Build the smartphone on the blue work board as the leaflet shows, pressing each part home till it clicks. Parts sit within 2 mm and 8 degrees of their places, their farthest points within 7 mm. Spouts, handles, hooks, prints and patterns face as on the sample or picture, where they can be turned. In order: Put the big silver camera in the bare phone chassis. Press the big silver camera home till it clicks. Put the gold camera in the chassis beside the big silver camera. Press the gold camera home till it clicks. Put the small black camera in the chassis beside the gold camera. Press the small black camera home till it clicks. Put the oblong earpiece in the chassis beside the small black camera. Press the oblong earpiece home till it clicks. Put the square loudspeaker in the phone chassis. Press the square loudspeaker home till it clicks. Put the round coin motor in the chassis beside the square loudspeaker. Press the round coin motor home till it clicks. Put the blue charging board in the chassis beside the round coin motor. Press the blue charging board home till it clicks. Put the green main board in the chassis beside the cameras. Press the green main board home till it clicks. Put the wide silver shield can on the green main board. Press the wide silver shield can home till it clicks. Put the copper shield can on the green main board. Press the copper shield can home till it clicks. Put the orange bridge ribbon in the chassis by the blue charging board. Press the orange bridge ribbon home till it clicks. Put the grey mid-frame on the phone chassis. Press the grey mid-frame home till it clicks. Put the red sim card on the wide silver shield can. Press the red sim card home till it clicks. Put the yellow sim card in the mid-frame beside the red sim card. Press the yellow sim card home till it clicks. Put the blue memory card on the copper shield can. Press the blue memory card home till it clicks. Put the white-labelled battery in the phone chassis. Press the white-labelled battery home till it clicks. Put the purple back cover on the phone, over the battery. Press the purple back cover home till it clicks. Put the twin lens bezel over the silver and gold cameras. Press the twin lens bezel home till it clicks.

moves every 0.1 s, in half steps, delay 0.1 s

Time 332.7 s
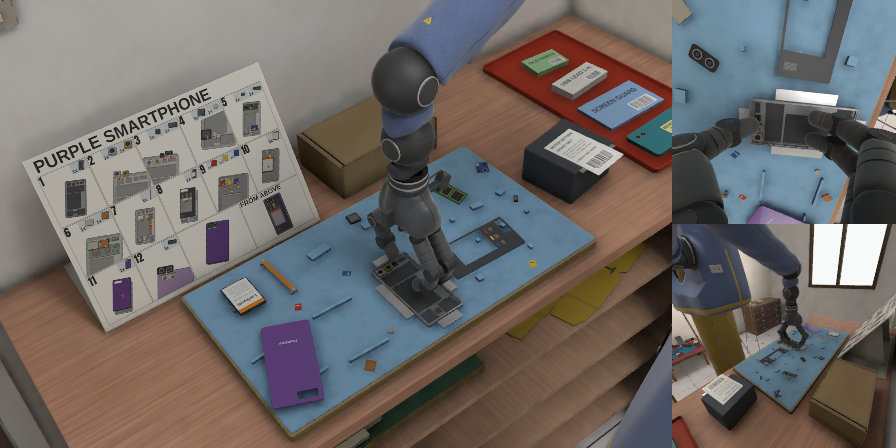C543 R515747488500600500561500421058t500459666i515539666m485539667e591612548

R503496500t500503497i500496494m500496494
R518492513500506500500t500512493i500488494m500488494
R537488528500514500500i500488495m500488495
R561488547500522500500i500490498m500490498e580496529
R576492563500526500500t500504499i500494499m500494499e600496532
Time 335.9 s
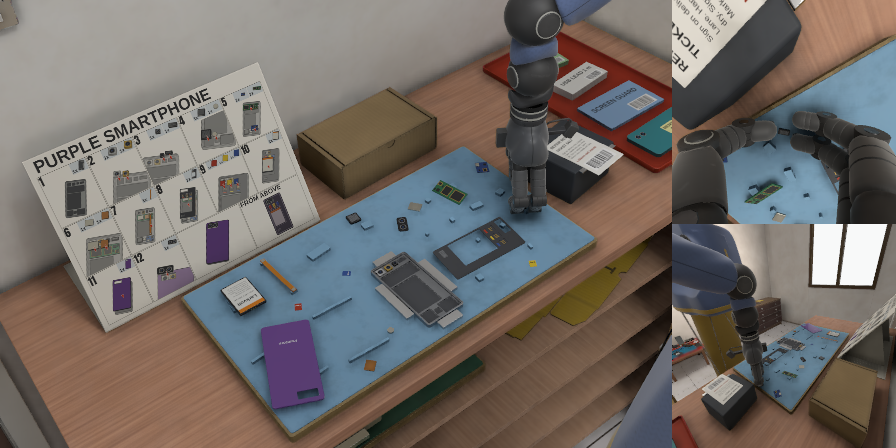C543 R567753532500600500502500400012t500482658i515516660m485516660e659617560

Rt500503500i500495500m500495500
Rt500503500i500495500m500495500
Rt500498500i500495500m500500499
Ri500495500m500500499
Rt500501499i500500499m500498499
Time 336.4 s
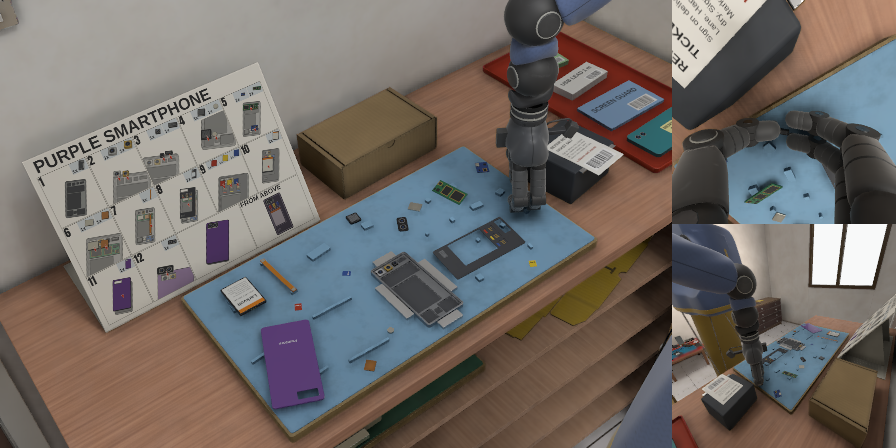C543 R567753532500600500502500400007t500483659i515510660m485514660e659617560

Rt500503499i500500499m500497499
Rt500505498i500499498m500496498
Rt500505498m500495498
hold
Ri500499500
Ri500499500m500494497
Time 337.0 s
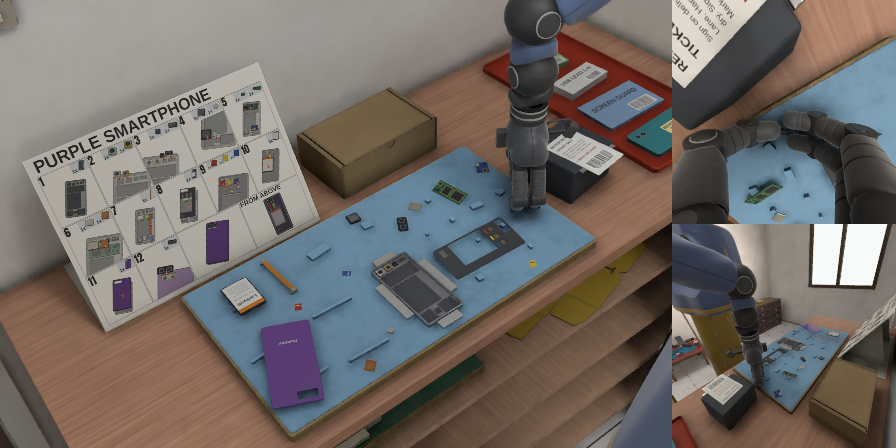C543 R567753532500600500502500400005t500484658i515508658m485514661e659617560

hold
hold
R500494497
R500490497
R500482497
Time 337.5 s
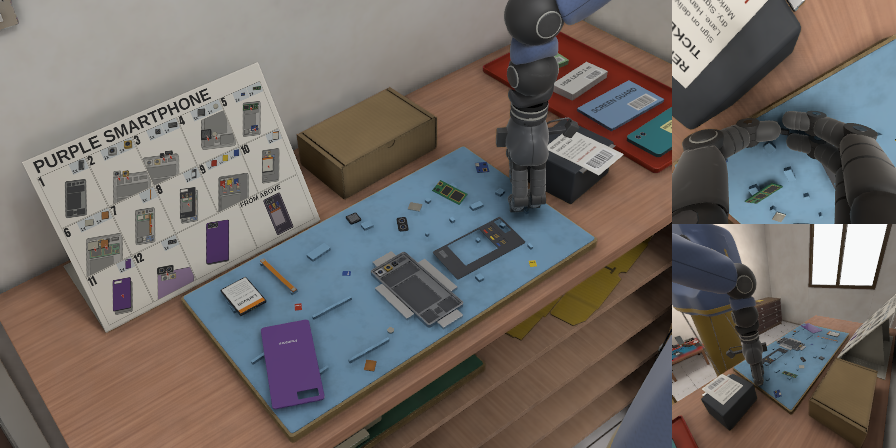C543 R567752532500600500502500400004t500484659i515507658m485514661e659617560

R496476496
R479474484501508501500e483486500
R457472469501518501500
R436476456500528500500
R421484446499534499500
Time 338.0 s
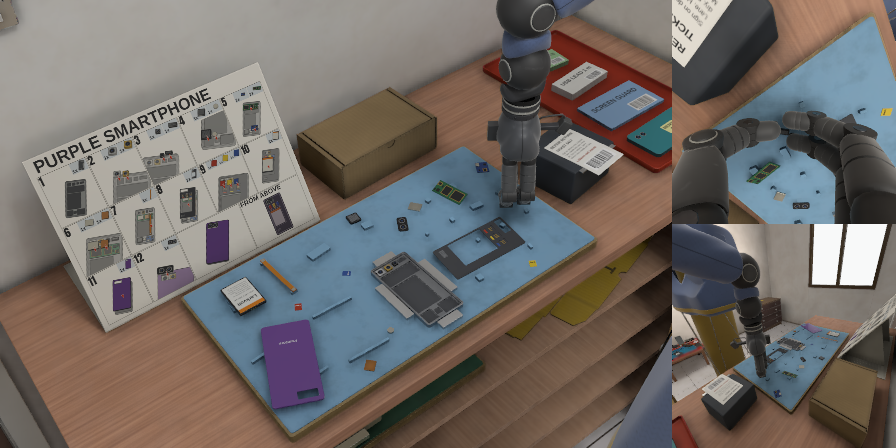C543 R558746526500600500489500401004t500484659i515507658m485514661e650614560

R415490443500536500500e401500497
R414492441500536500500e401500495
R414494441500538500500e400508490
R415496443500538500500e407512489
R417500441501538501500e410516486
